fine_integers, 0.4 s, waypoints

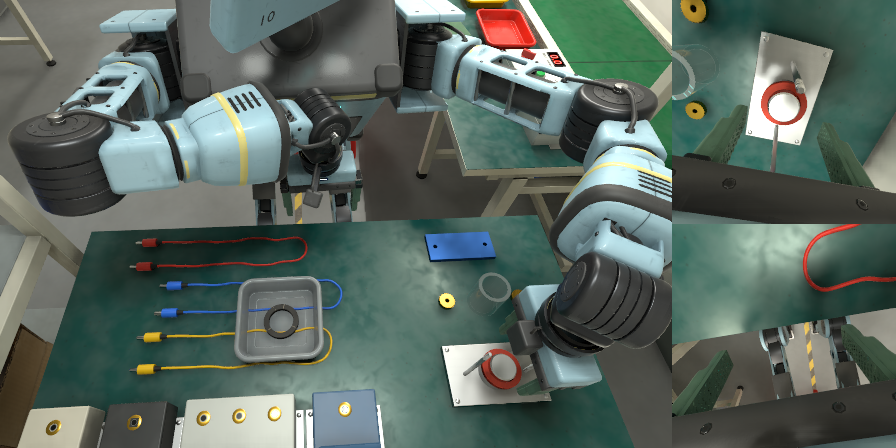R 305 33 47, 0 1 -100, 0 -100 -1, 110. L 626 276 97, 0 -1 -100, 100 -5 0, 72. Base. Camera 739 -3 644, -55 8 -83, 11 99 2
30483,3330,4746,-31345,29,55,11000,62562,27572,9688,22705,21640,-117,7164,0,0,0

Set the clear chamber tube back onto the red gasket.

30482,3331,4748,-31345,29,52,11000,50496,29477,10197,22681,21625,-46,7165,-4,0,0
